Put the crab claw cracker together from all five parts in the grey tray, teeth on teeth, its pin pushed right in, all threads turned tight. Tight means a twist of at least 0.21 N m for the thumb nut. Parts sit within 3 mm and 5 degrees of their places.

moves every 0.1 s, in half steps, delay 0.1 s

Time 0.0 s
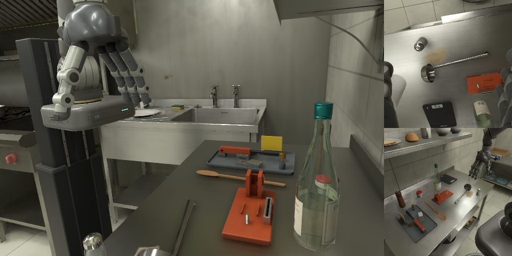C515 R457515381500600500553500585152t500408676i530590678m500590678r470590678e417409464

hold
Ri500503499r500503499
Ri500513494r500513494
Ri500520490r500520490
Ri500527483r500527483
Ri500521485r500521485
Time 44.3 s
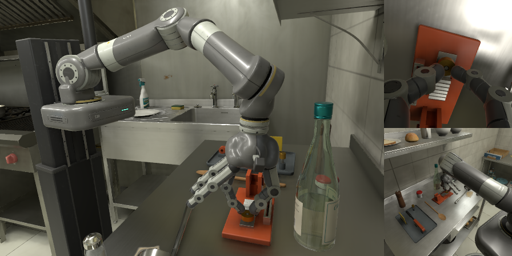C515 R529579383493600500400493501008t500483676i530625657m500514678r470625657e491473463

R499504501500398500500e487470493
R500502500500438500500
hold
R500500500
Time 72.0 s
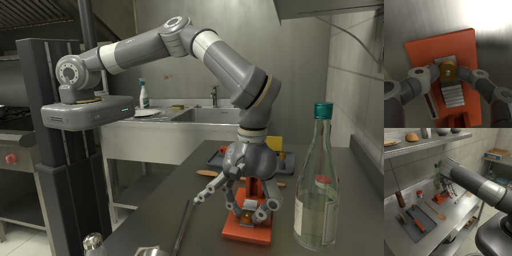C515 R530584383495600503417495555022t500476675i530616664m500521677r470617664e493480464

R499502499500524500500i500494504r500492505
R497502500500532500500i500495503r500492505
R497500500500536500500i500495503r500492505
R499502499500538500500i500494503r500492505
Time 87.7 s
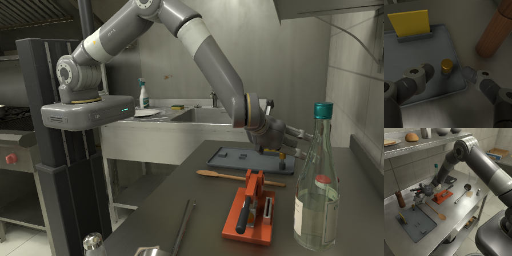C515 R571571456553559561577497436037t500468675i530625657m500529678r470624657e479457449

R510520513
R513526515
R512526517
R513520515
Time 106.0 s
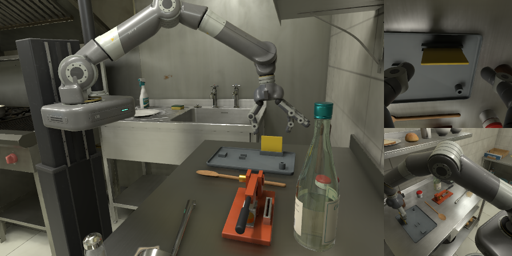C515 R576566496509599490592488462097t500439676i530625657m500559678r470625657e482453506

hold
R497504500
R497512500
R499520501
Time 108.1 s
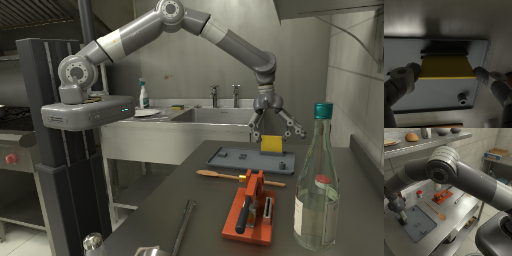C515 R576574496509599490592488462073t500450675i530613666m500547677r470613666e484457506

R497460497
R494448486501506496500
R490440470498514490500i500495503r500495503
R481432448496522485500i500494503r500494503
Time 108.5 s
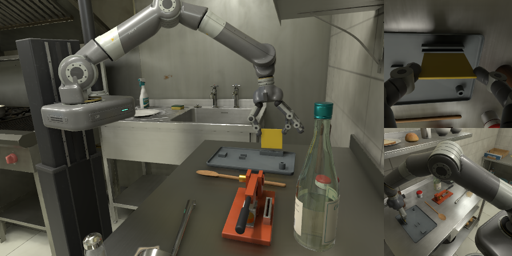C515 R576566495511599490591486460073t500450675i530605671m500547677r470605671e481451505

R472430428497530480500
R466432409498538476500
R462436396500542472500i500496502r500496501
R459444390502544475500
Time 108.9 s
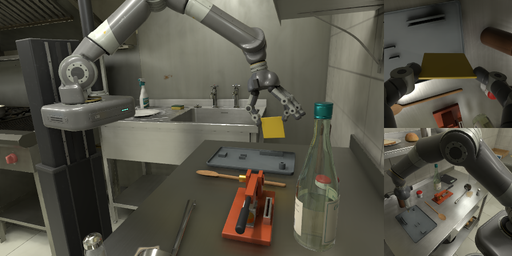C515 R570551479523596484576472442073t500450675i530599674m500547677r470599674e469436504

R459454385504544479500i500496501r500496501
R459468379505544483500
R456480379508544486500e483482475
R456492379510544490500
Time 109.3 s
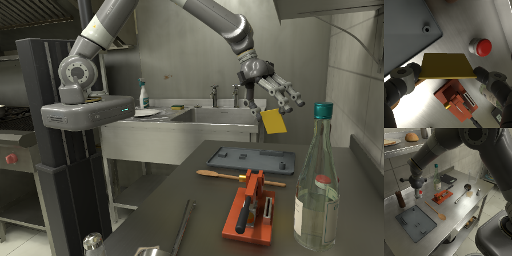C515 R561540454534592478546463419073t500450675i530595676m500547677r470594676e459426498

R457504378510544496500
R460518377510546501500
R462530379511546506500
R466540383513546510500
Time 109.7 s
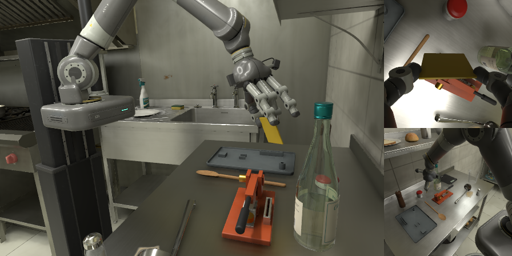C515 R550542423527593474509470405073t500450676i530595676m500547677r470594676e463428488

R469550386514546514500
R473560396512542517500
R478564408507538518500
R485558432504530515500
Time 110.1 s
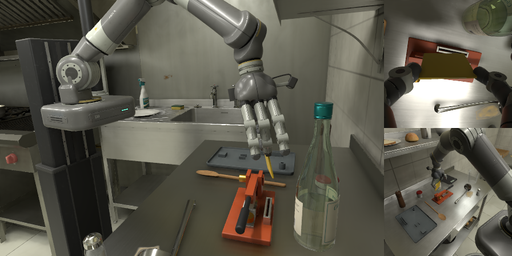C515 R544552401510597477482479404073t500450676i530595676m500547677r470594676e475440479

R489548453504520510500
R494532475501510504500
R497518492
R500506500
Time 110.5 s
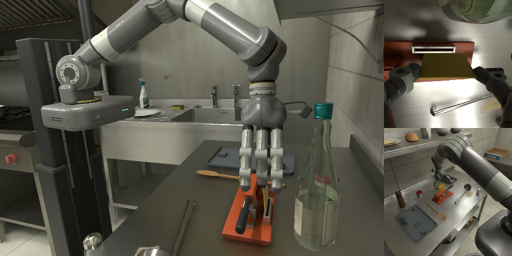C515 R541564389498598480467480408073t500450676i530595676m500547677r470594676e483453470

hold
R500500500500500500500
hold
R500500500
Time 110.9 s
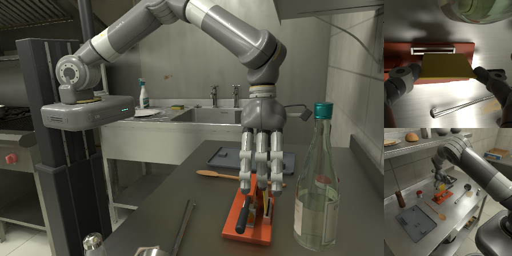C515 R541564389498598480467480408073t500450676i530595676m500547677r470594676e483454470

R500504500
R500510500500502500500
R500512500
R501510501503502500500
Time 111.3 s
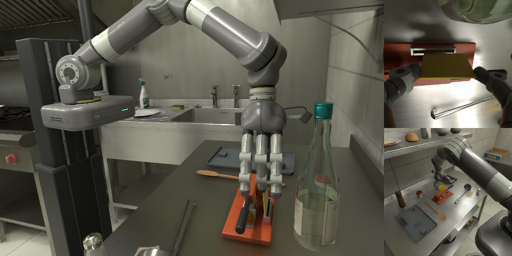C515 R541566390498598480467480408073t500450676i530595676m500547677r470594676e484454470

R501506504
R503504506
R504504510
R504504510
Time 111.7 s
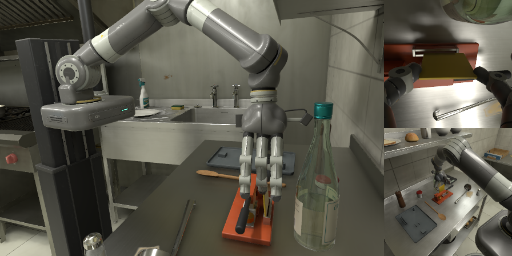C515 R541567390498598481466481408073t500450675i530595676m500547677r470594676e484455470

R504504510
R504500507
R504498507
R504498507
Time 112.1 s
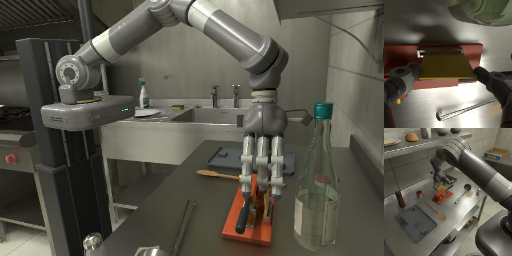C515 R542567392498598481466481408073t500450676i530595676m500547677r470594676e485455471

R504500507
R504502504501500501500
R504504499507500504500
R503506491511500506500
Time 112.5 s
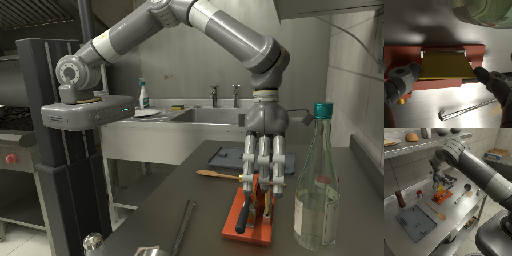C515 R543568394497598482466482408073t500450676i530595676m500547677r470594676e485456471

R503508491513500507500
R503508491511500506500
R501508493509500503500
R501508496504500501500
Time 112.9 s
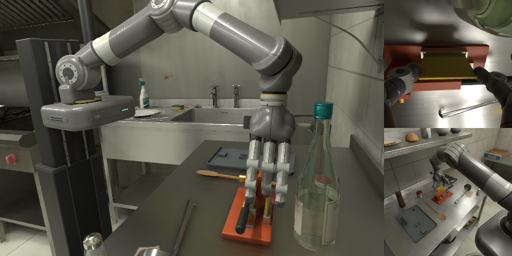C515 R544569392492599490467488406073t500450676i530595676m500547677r470594676e486461464

R500510497
R500512500
R500508500
R499506499
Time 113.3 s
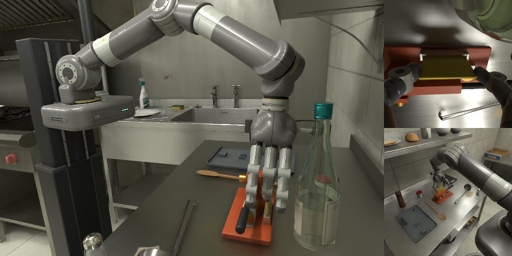C515 R544572392492599492467489406073t500450676i530595676m500547677r470594676e487463462

R500508500
R500506500
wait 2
R499506501t500517498m500474496
Rt500502500m500497500
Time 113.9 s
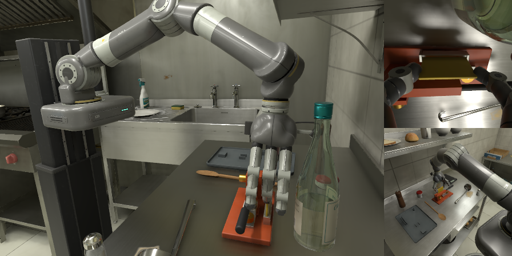C515 R544573391492599491467489406073t500450676i530595676m500547677r470594676e487464462

R500506500t500499500m500501500
Rt500498500m500502500
Rt500497500m500502500
hold
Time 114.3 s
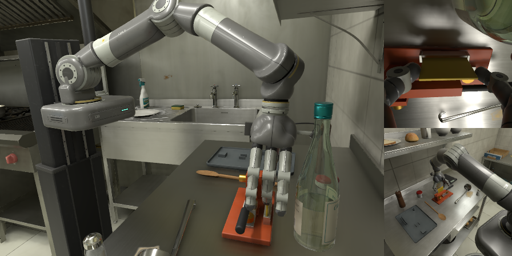C515 R544573391492599492467489406078t500448676i530595676m500550678r470594676e487464462

Rt500496501i500504498m500503500r500504498
R500498500i500505498m500503500r500506498
Rt500494500i500514493m500507500r500517491
Rt500495500i500516491r500519489
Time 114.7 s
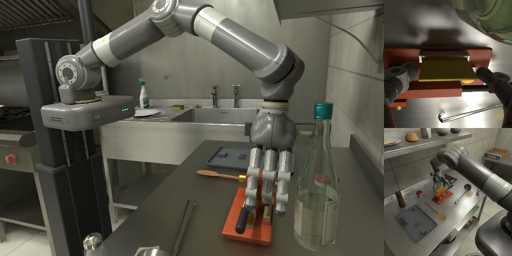C515 R544573391492599492467489406085t500444676i530599674m500553678r470599674e487464462

R500496500t500498499i500516490r500519488
R500492500i500514490m500502500r500512491
R499482501t500500499i500511492r500508493
R494470503t500499500i500508494
